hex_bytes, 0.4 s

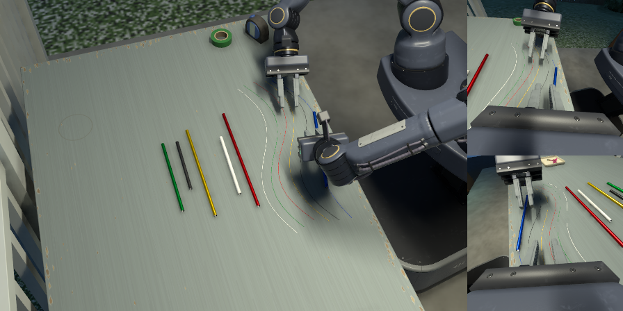R 127 1160 1034, 5 56 -83, -100 0 -6, 26. L 178 1143 914, -13 55 82, 99 0 16, 16. Camera 1196, -1 80 60, 100 2 0

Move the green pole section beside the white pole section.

8F0C799086DC8358B5C377145EB5F69BC7A16CFD9B
